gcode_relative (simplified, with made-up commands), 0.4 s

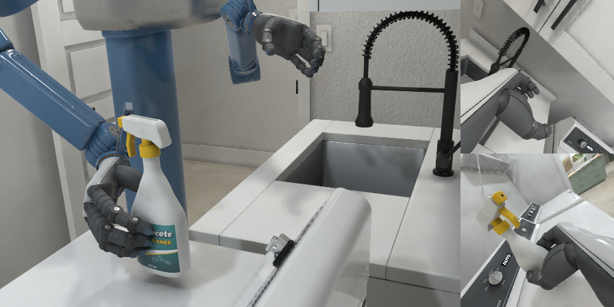R 420 -776 152, 93 -14 -33, -15 -99 0, 50, tips 21 29 176, 30 100 178, 6 101 178, -18 101 173, -39 97 155. L 473 -214 355, 41 -84 -35, -85 -49 20, 91, tips 21 -10 177, 30 -122 178, 6 -123 178, -17 -123 173, -39 -126 155. Camera 892 -1422 537, -42 85 -32, 90 43 -5

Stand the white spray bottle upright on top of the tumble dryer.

T1 G91 G1 X-1.1 Y-5.3 Z-26.3 A0.2 B-0.1 C-0.4 S35.0
T1 M100 (thumb) 1.4 0.8 0.8
T2 G91 G1 X0.2 Y0.3 Z0.0 A0.0 B0.0 C0.0 S91.1
